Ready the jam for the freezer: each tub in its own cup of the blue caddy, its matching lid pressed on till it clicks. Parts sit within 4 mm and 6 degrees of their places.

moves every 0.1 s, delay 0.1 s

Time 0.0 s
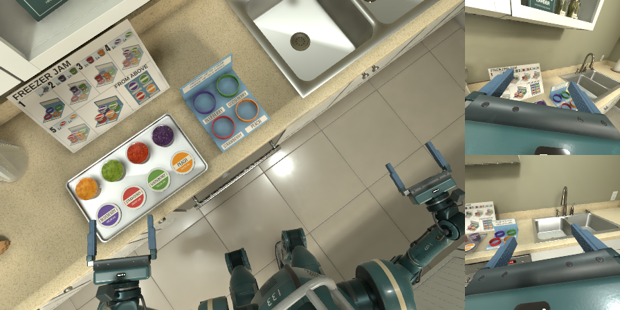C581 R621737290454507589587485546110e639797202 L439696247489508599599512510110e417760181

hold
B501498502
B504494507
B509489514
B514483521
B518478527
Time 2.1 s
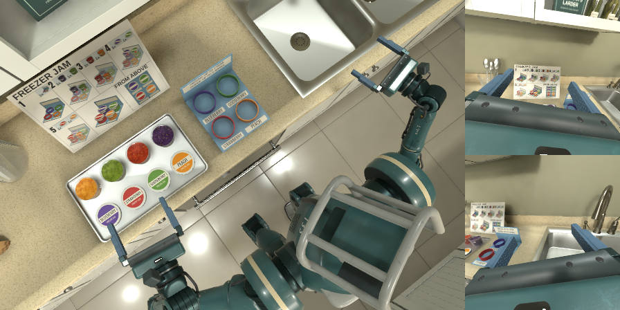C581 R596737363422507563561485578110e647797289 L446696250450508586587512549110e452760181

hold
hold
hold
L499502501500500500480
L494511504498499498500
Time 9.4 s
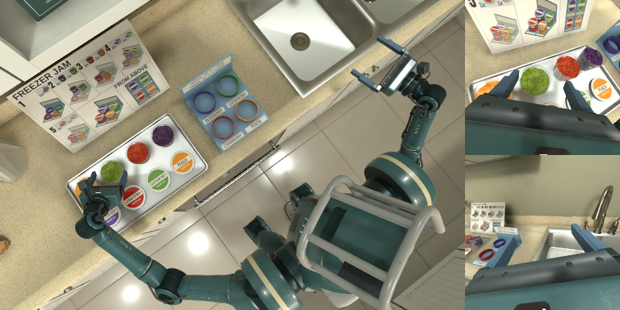C581 R596737363422507563561485578110e647797289 L400787280497569572600500503090e456772195

L500500500500500500500
hold
hold
L500500501500497500500
L500501501500494500500
L500501501500492500500
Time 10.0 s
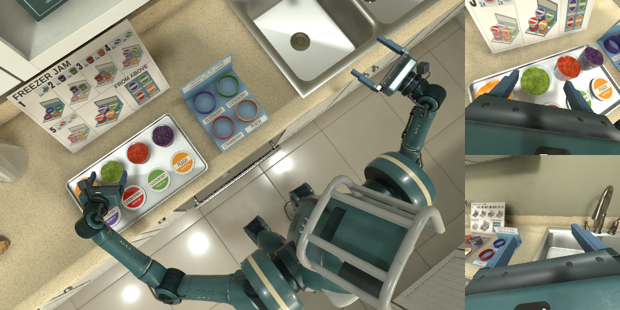C581 R596737363422507563561485578110e647797289 L400787280496570571600500505090e456772195

L499501501500492500500
L499501501500492500500
L499502501500492500500e504506499
L499502501500491500500
L499502501500491500500
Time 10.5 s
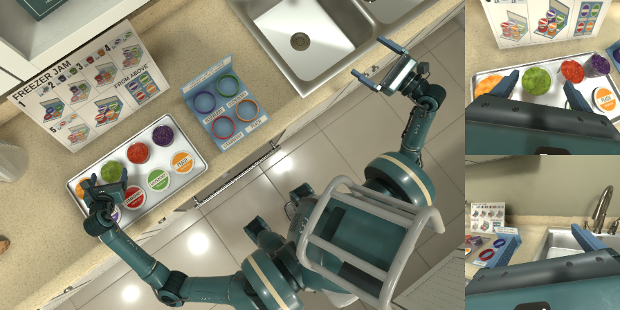C581 R596737363422507563561485578110e647797289 L400787280485570570598501520090e458774193

L499502501500491500500
L499502501500491500500
L499502501500491500500
L498502500500490500500
L498502500500489500500
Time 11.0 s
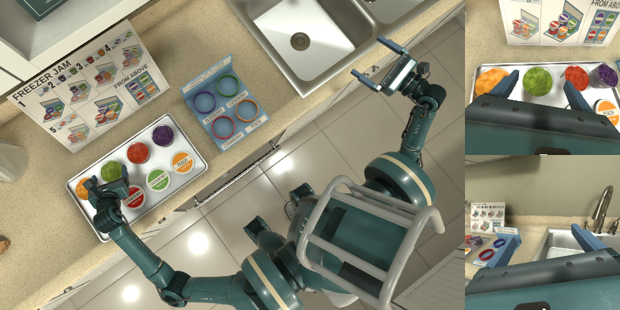C581 R596737363422507563561485578110e647797290 L399788281473570567593501537090e460777192

L499502501500489500500
L499503501500489500500
L498503500500489499500
L497507502500491499500
L497512505500494500500
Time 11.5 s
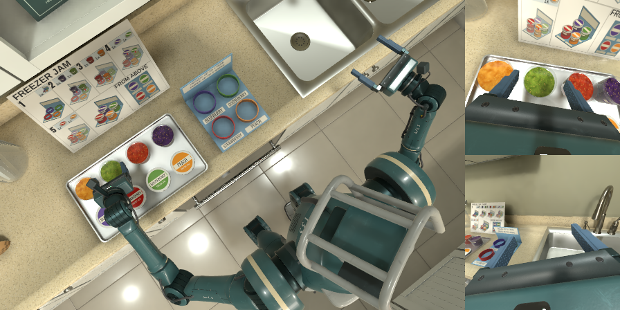C581 R596737363422507563561485578110e647797290 L398790281460570559583501556090e462779193

L496519506e507508508
L495523507500499500500
L495521507
L496516505
L497508502
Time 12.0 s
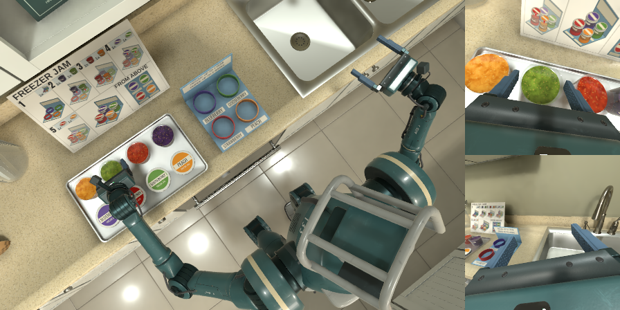C581 R596737363422507563561485578110e647797289 L396800284457570557580500560090e464782197

hold
hold
L501500500500500500480
hold
hold
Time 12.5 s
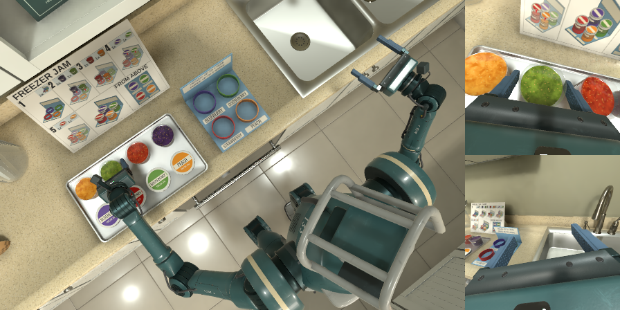C581 R596737363422507563561485578110e647797289 L395802285456570557580501560084e465783198

hold
hold
hold
L500487500
L501473501
L504462503
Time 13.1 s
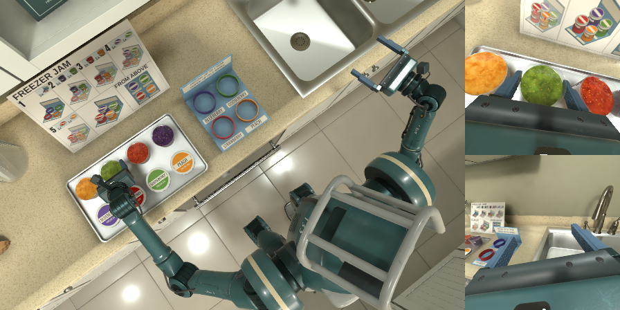C581 R596737363422507563561485578110e647797289 L395800285457570557580500560079e464782198

L511460506
L521469512
L531481518e502504513
L539492524e507510516
L543497526e510510517
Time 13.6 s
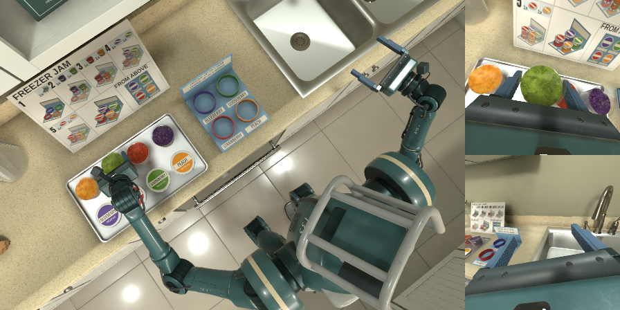C581 R596737363422507563561485578110e647797289 L404783290456570557580501560079e461779202

L545499527e511509519
L545500527e511509521
L545500527e506504519
L545499527e497494514
L545499526e492488514
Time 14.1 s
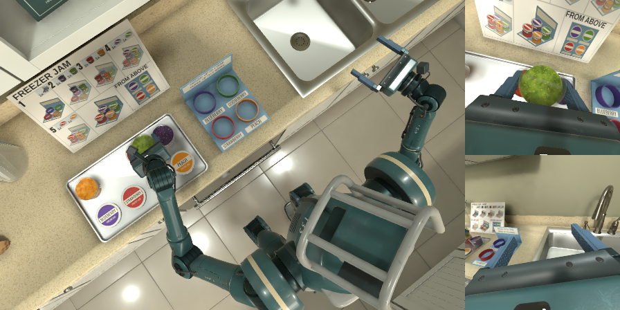C581 R596737363422507563561485577110e647797289 L429783305456569557580500560079e466784212

L544500526e491485517
L545502526499501500500e492484521
L545503526e494483524
L545504526e496482527
L544505526500500500500e499481530
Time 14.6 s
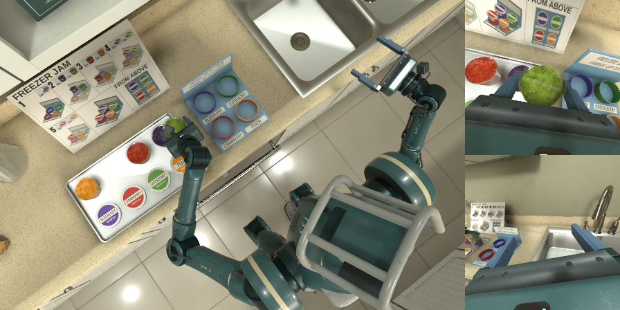C581 R596737363422507563561485577110e647797289 L453784320456569557580501560079e462776223

L544507526e502481532
L545508526e505480534
L545508525e508479535
L544508525e512478536
L543509525e515477536
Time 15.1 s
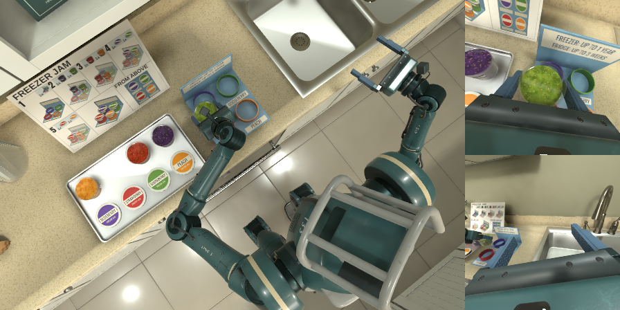C581 R596737363423507563561485577110e647797289 L478788335456569557580501560079e464765241

L540509523e518477534
L530506517e515480526
L519503511e510485517
L510501505e504488509
Le501492504
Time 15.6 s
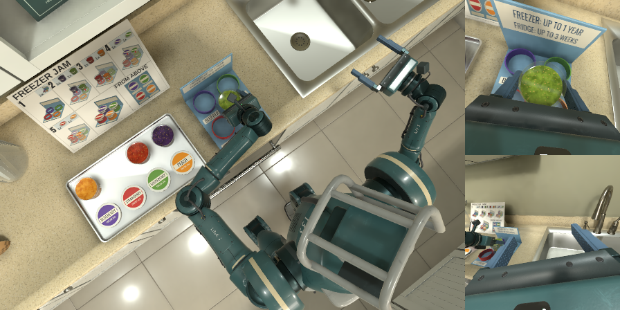C581 R596737363422507563561485577110e647797290 L496792346456569557580501560079e472754257

L500499500
hold
hold
hold
hold
L499500512e504488508
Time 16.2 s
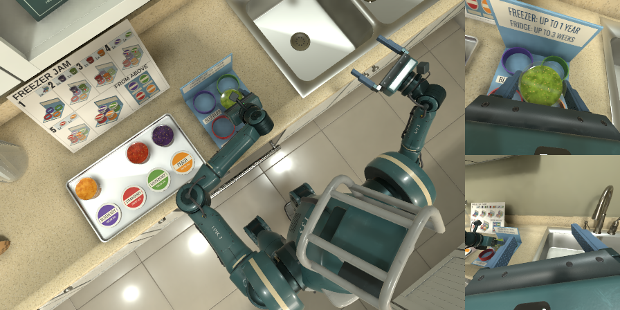C581 R596737363422507563561485578110e647797289 L497792346456569557580501560079e472752258

L496500525e511484515
L495498533501500500500e516489516
L495499534e520495516
L496502529
L497505522
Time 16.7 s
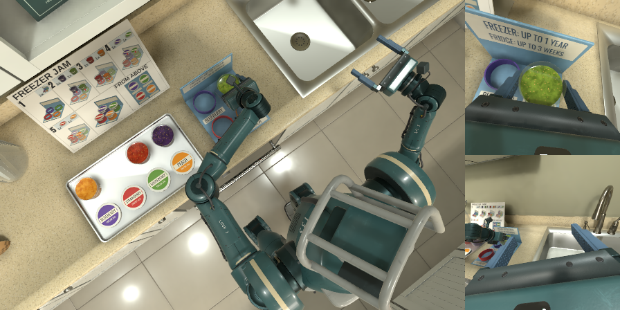C581 R596737363422507563561485577110e647797290 L494793361456569557580501560079e479747265

L499513512e510501505
L500518504e505501502
L500517500e503501502
L501512499e502504500
L501506499e501504500
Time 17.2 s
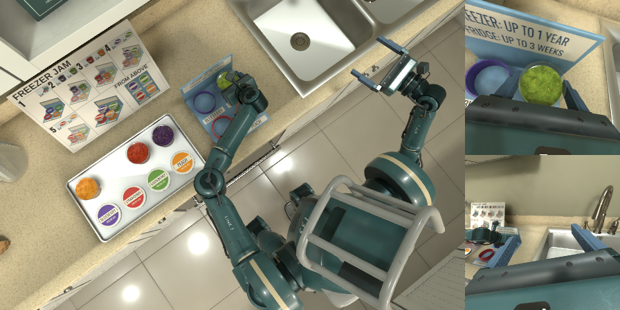C581 R596737363422507563561485578110e647797289 L494801365456569558580501560079e484748268

hold
hold
L500501500
L500500500500500500500
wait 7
L500499500500500500510
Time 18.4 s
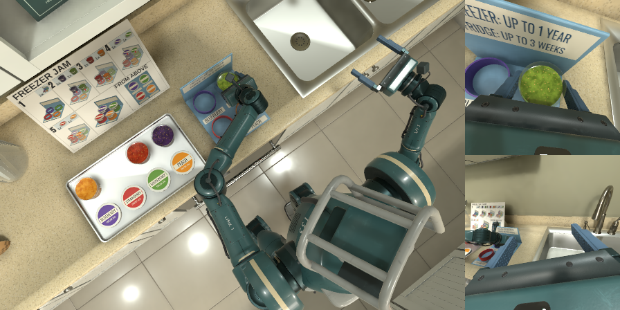C581 R596737363422507563561485578110e647797290 L494801365456569558580500560079e485749268

L500500500
hold
hold
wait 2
L502487498
L503475495
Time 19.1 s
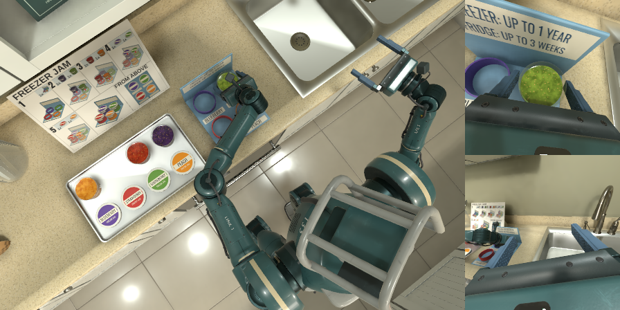C581 R596737363422507563561485578110e647797290 L494801365456569558580500560089e484749268

L501469491
L496470487
L486479480
L475491473
L466497469499500500500
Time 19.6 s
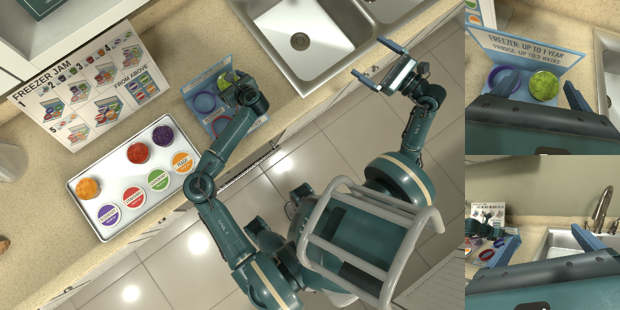C581 R596737363422507563561485578110e647797290 L492787359456569558580500560089e476742264

L461500465
L461501463
L461501463e468496459
L461501464499500499500e471494457
L461501464e475495456
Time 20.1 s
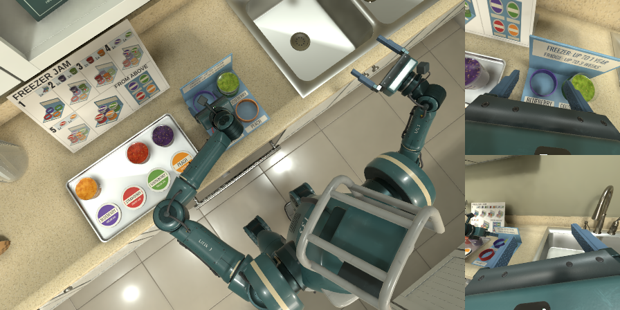C581 R596737363422507563561485578110e647797290 L472786340456569558580500560089e457741244

L461501463499500500500
L461500463499500500500
L462500464
L464501467
L472501475499500500500
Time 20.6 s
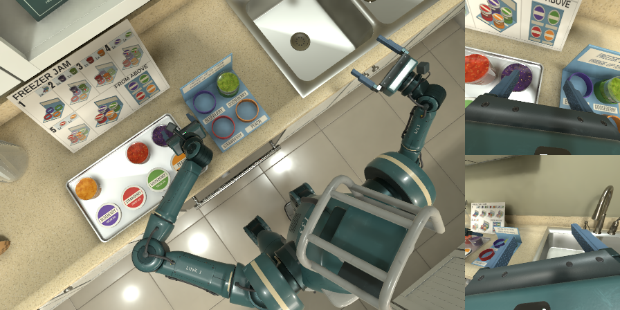C581 R596737363422507563561485578110e647797290 L451786319457570557580501559089e446739218

L482500484e497495481
L491500492e498495489
hold
hold
hold
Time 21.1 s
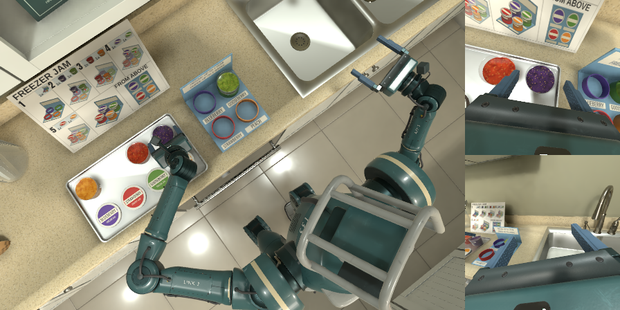C581 R596737363422507563561485578110e647797290 L442787311458571557581501559089e444738208

hold
L496510505500500499500
L493520510
L493525510
L494525509
L494522507
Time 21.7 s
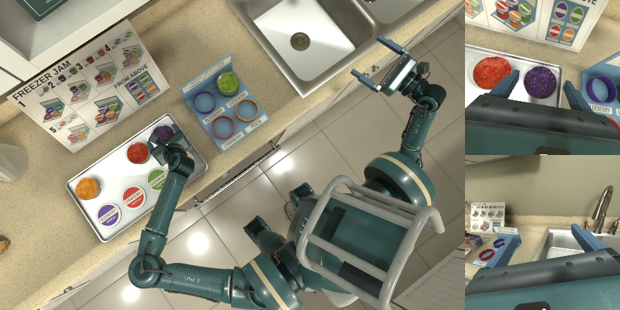C581 R596737363422507563561485578110e647797290 L440794314458571556581500559089e445741211

L496517506
L498509503
hold
L500500500
L500500500500500500481
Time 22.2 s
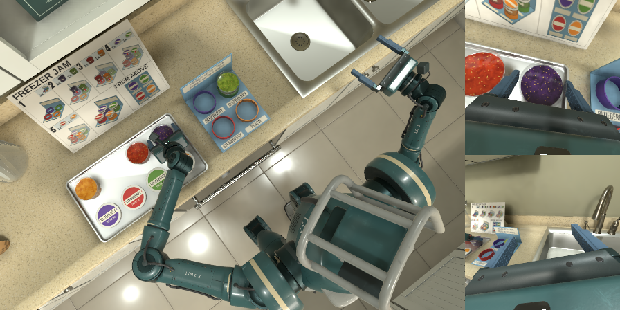C581 R596737363422507563561485578110e647797290 L438802316458571556581500559089e446745214

hold
hold
hold
hold
hold
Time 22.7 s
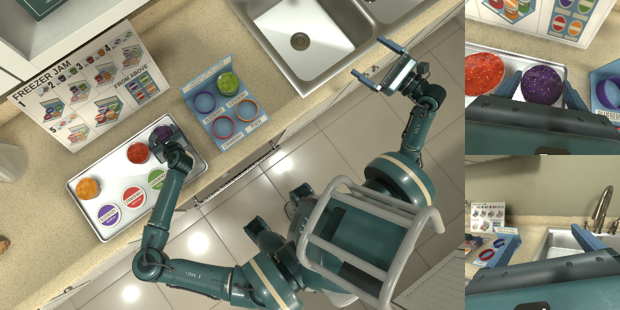C581 R596737363422507563561485578110e647797290 L438802316458571556581501559080e446745214

L500488500
L501477500e498488500
L504473502e498485502
L508477503
L518485507
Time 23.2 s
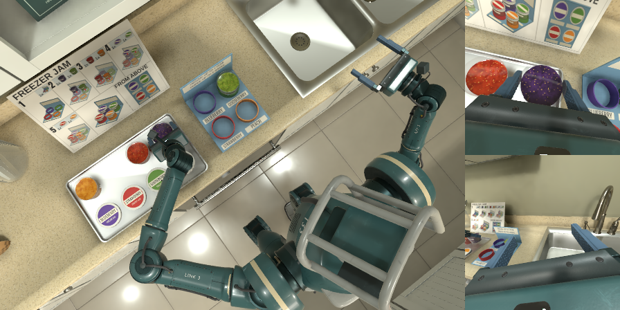C581 R596737363422507563561485578110e647797290 L439793317458571556581500559080e445741214

L529494511
L539499514
L543501516
L545501517e511503533
L545501517
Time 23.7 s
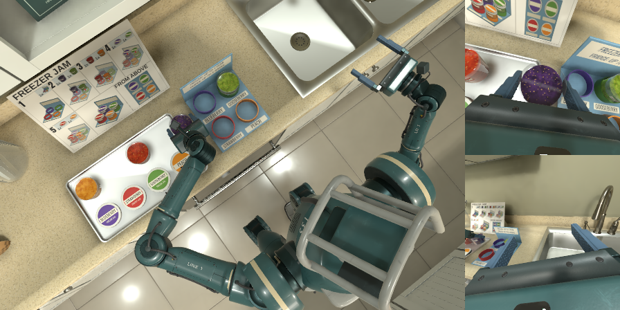C581 R596737363422507563561485577110e647797290 L458791324458571556580500559079e448742224

L544500516
L540500514
L530501511
L519501507
L509500503
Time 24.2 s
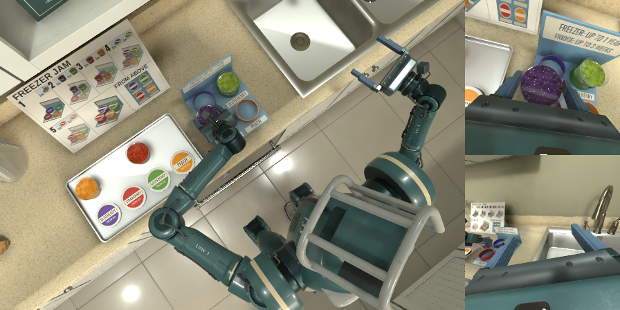C581 R596737363422507563561485577110e647797290 L478791332458571556580500559079e455744241

L503499501
hold
hold
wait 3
L496499511
L491500523
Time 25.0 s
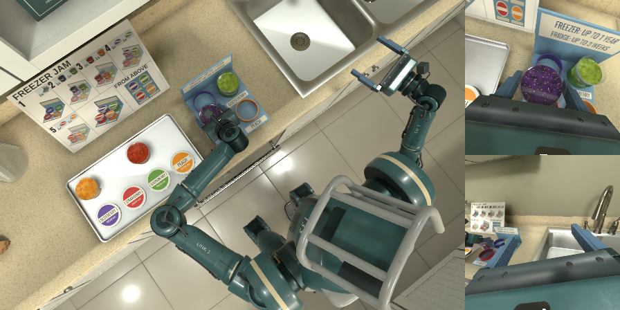C581 R596737363422507563561485578110e647797290 L479791333458571557581500559079e456744242

L489500530e511496517
L489500532e512496517
L491503526e512500516
L494509518
L497515510
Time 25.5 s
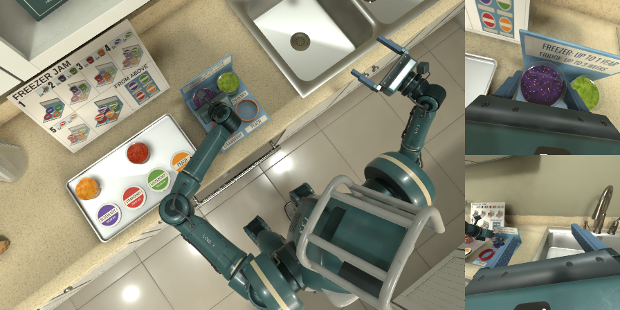C581 R596737363422507563561485577110e647797290 L473793348458571556580500559079e462744250

L499519503
L500517500500499500500
L500512499
L501505500
hold
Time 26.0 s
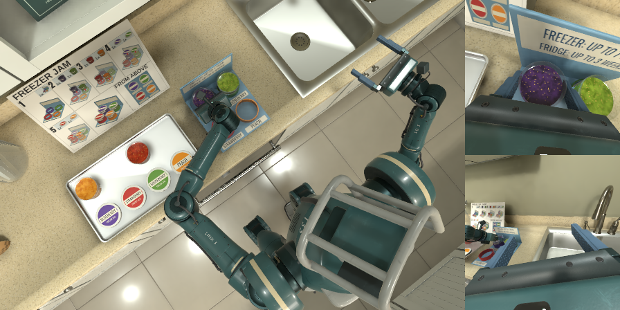C581 R596737363422507563561485578110e647797290 L473801350458571556580500560079e465748252

hold
L500501500500500500510
hold
hold
hold
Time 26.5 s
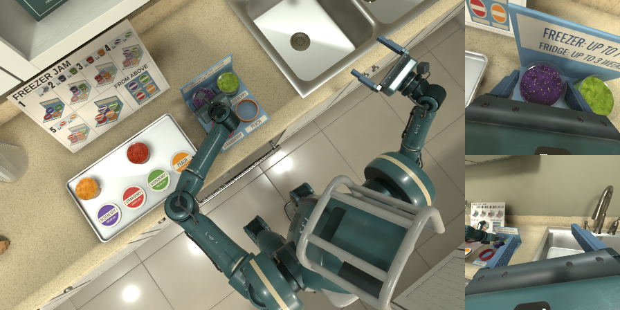C581 R596737363422507563561485578110e647797290 L473802350458571556580500560089e465748252

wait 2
L502487497
L503475494
L501469492
L498471489
L488478484
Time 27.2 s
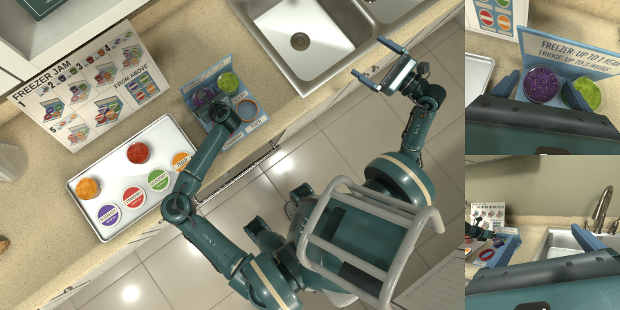C581 R596737363422507563561485578110e647797290 L473793347458571556580500560089e462744250

L477489478e480491474
L469496472e478492468
L464500469
L461501467
L461500467
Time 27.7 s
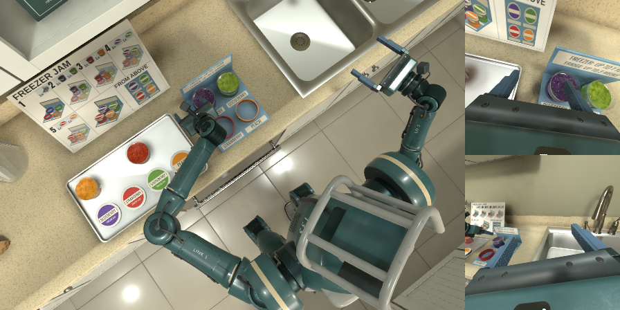C581 R596737363422507563561485578110e647797290 L460786334457571556580500560089e452740236

L462500467500501500500
L462501467
L461501467e491494458
L461500467e494492461
L461499467
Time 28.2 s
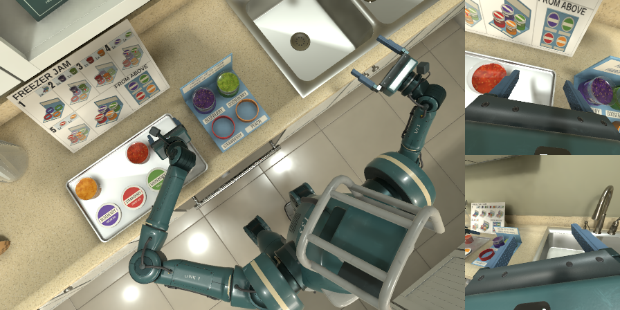C581 R596737363422507563561485578110e647797290 L439787316458571557581500559089e445739212

L462500467
L462500467
L461500467
L461500467
L461500467
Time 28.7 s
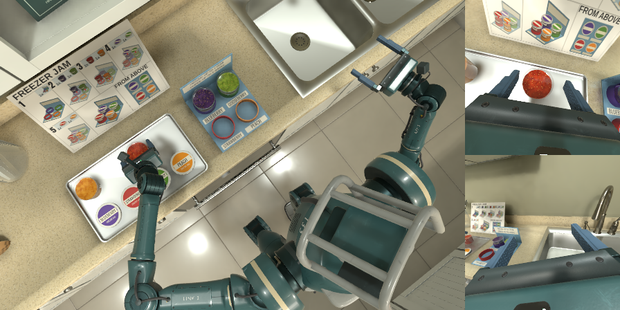C581 R596737363422507563561485578110e647797290 L418787297458571556581500559089e444736192

L461500467e504493477
L461500467
L462500468501500500500
L462501467
L462500468
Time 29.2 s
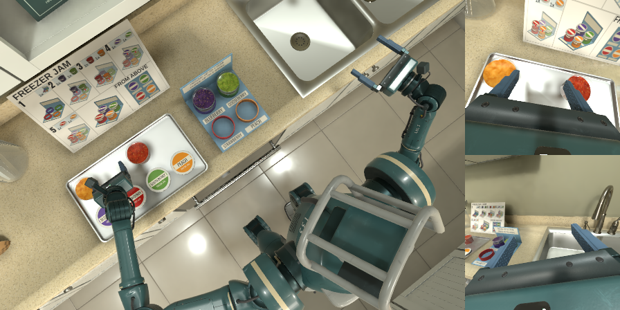C581 R596737363422507563561485578110e647797290 L396787278458571557581500559089e447734179

L465499470
L474500478
L484501485
L492500493
hold
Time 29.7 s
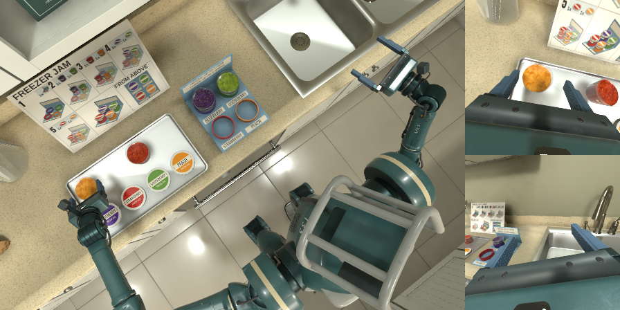C581 R596737363422507563561485578110e647797290 L380787264458571557580500559089e448734175

L500500500
L500500500
hold
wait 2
L496510506
L491520510500500501500
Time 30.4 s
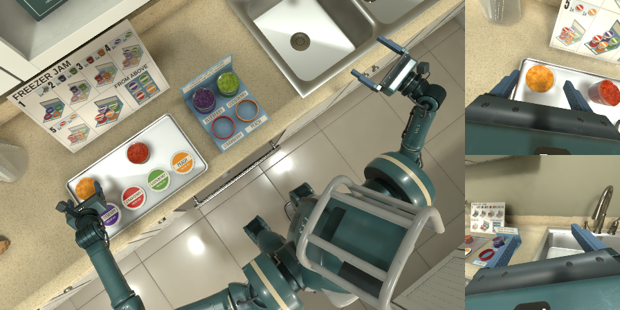C581 R596737363422507563561485578110e647797290 L379787264458571556580500560089e448734175

L491526511
L493525509
L495522507
L496518505
L497510503
